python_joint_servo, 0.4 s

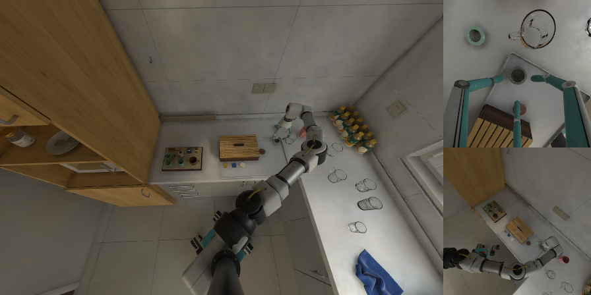R joints 64 104 -87 50 -69 76 -11, 200 -856 109, 0 1 -100, -71 71 1, 72, tips 0 -42 199, 36 22 199, -37 21 199. Torso joints 364. Base. Head -46 59. Camera 47 -63 1074, 36 -36 -86, -72 -70 0
arm.servo_j([1.123, 1.812, -1.526, 0.877, -1.206, 1.330, -0.194])
arm.gripper.move(0.072)
arm.move_thumb(0.000, -0.042, 0.199)
arm.move_index(0.036, 0.022, 0.199)
arm.move_middle(-0.037, 0.021, 0.199)
torso.move(0.364)
base.move(0.000, 0.000, 0.000)
head.move(-0.799, 1.026)

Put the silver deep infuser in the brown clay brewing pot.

arm.servo_j([1.139, 1.786, -1.621, 0.825, -1.150, 1.272, -0.243])
arm.move_thumb(0.000, -0.042, 0.200)
arm.move_index(0.037, 0.022, 0.199)
arm.move_middle(-0.036, 0.021, 0.199)
